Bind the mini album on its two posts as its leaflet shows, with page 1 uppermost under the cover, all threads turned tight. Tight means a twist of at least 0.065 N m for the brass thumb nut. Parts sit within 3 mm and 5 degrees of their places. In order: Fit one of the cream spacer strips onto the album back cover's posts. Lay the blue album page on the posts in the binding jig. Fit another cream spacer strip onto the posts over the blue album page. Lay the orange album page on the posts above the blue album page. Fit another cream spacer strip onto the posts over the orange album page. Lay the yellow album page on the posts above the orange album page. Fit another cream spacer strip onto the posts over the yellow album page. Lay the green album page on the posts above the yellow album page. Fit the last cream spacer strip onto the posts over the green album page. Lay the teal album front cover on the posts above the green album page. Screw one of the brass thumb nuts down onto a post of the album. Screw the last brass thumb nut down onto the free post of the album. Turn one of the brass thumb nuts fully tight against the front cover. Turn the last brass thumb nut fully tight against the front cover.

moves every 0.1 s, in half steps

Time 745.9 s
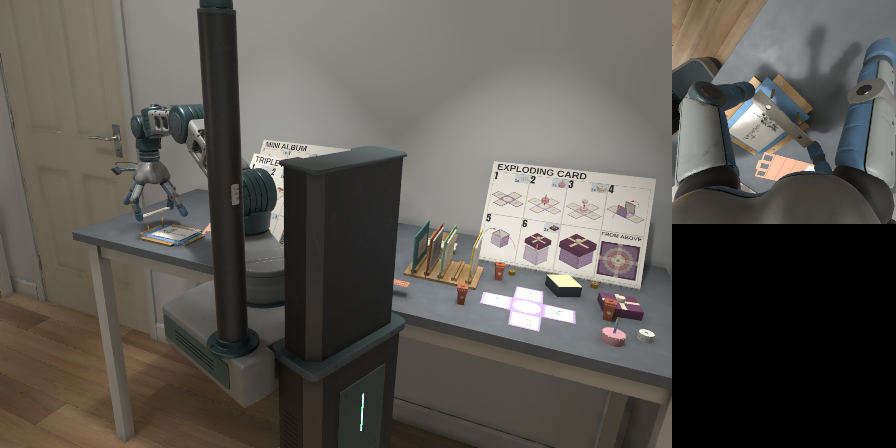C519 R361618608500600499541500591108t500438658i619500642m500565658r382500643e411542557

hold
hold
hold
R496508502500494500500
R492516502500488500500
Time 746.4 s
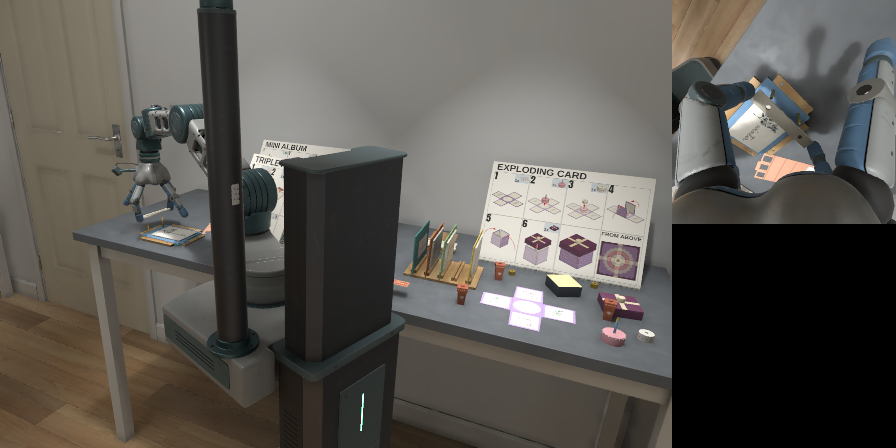C519 R361618608500600500541500591108t500438658i619500642m500565658r382500643e411542557

R492520502
R496518502
R500514500
R500512500
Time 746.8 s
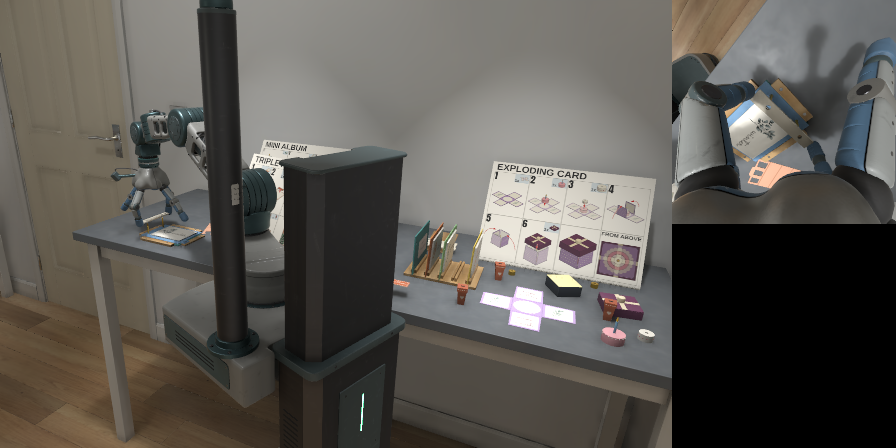C519 R360623608500600500536500593108t500438658i619500642m500565658r382500643e409544558

R500512500
R500514500
R500518500
R500522500
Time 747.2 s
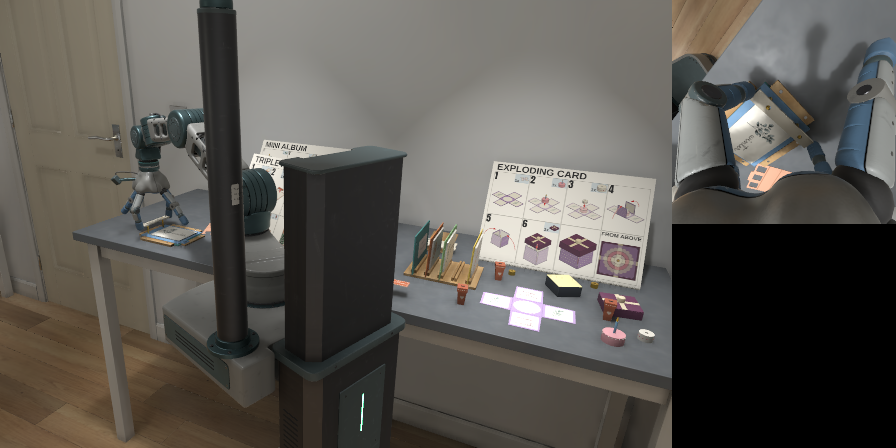C519 R360626608500600500536500593108t500438658i619500642m500565658r382500643e409545558

R500524500
R502522499t500501500i501500499
R500514500i501500500m500499500
Rt500499500m500501500
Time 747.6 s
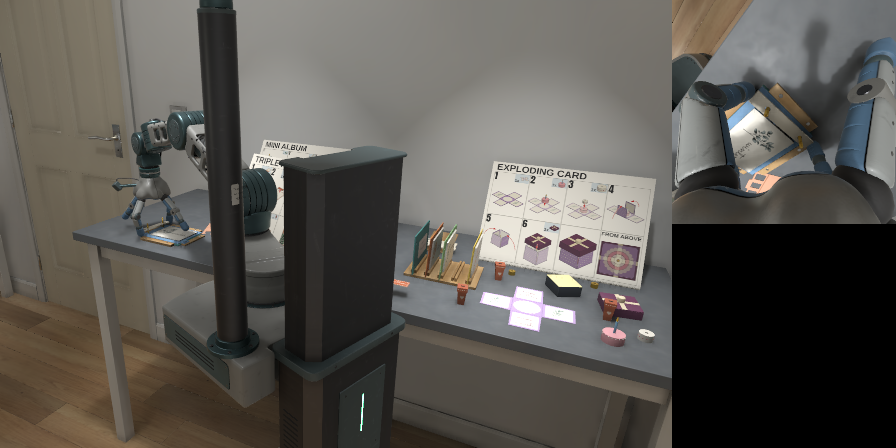C519 R360630608500600500536500593107t500438658i620500642m500565658r382500643e409547558

R500500500t500496500m500504500
Rt500494500m500506500
Rt500488500i502500498m500510500r497500498
Ri503500497r495500496
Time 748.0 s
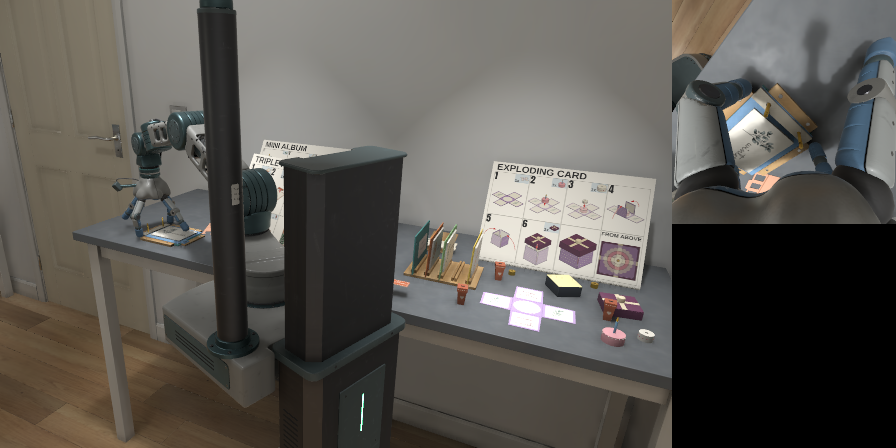C519 R360630608500600500536500593117t500433658i620500642m500569658r382500643e409547558

Ri503500497r495500496
hold
Ri502500498r498500498
R500498500i501500499r499500499
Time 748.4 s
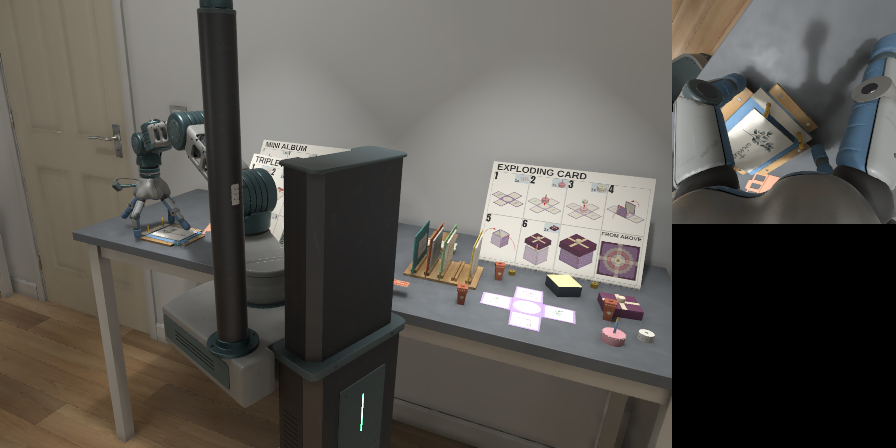C519 R360630608500600500536500593131t500425658i624500639m500575658r377500639e409547558

R500488500
R500474500
R500454500
R500438500
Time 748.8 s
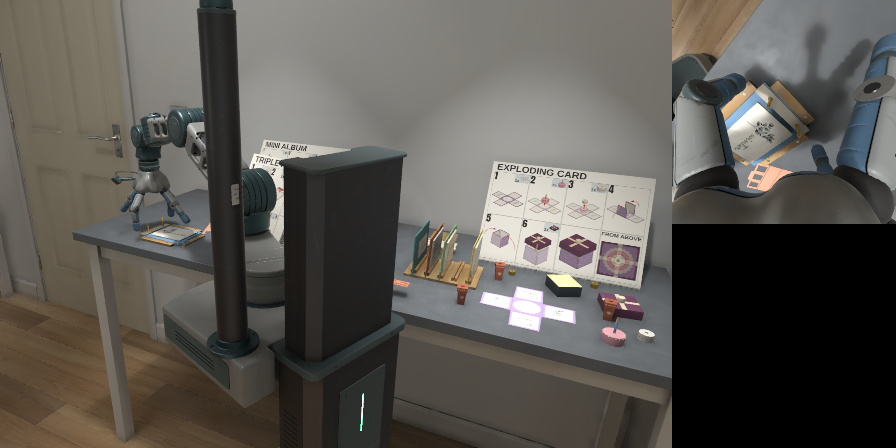C519 R360623608500600500536500593131t500425658i624500638m500575658r376500638e409545558

R500436500
R500444500
R500468500
hold
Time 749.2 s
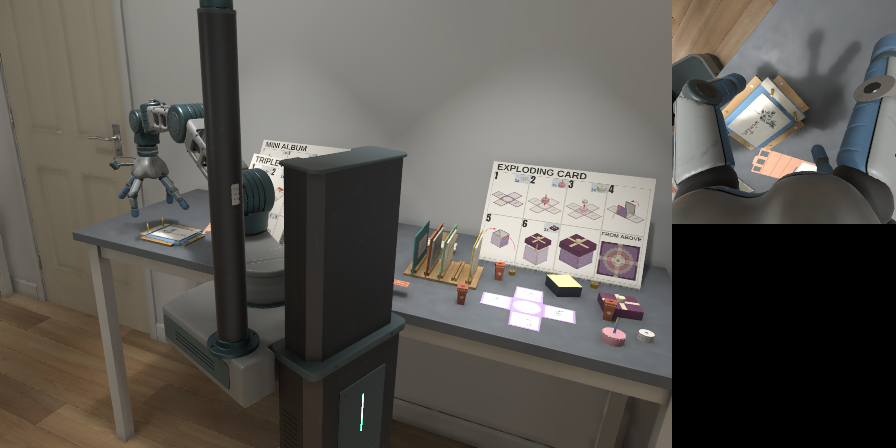C519 R360614608500600500536500593131t500425658i624500638m500575658r376500638e410542556

R500500500
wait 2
Rt500499500i499500501m500501500r501500501
Rt500494501i492500507m500506501r508500507
Rt500488501i481500514m500512501r519500514
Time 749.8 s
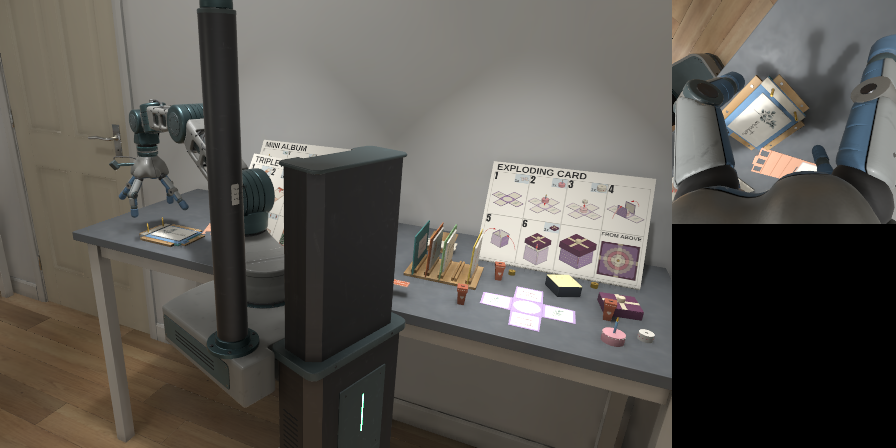C519 R360614608500600500536500593139t500421658i620500642m500579658r380500642e410542556

Rt500486500i474500516m500515500r526500516
Rt500488499i477500513m500512499r523500513
hold
hold
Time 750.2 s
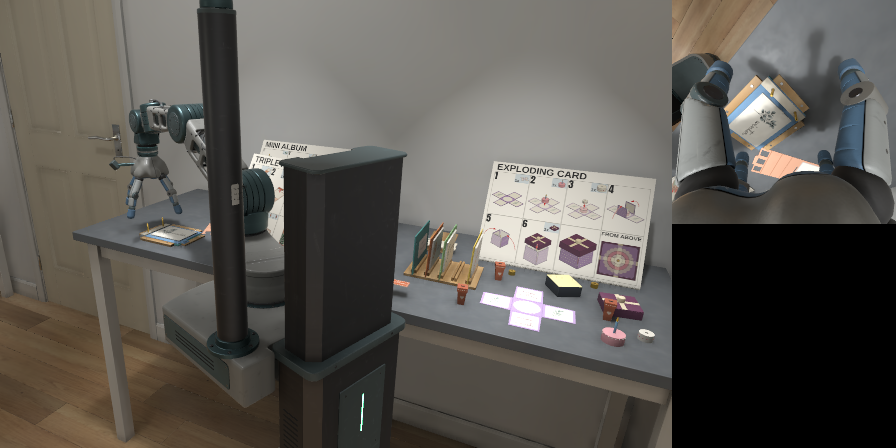C519 R360614608500600500536500593160t500407658i596500656m500593658r404500656e410542556

hold
hold
Re506510508
Re513520514
Re514528515
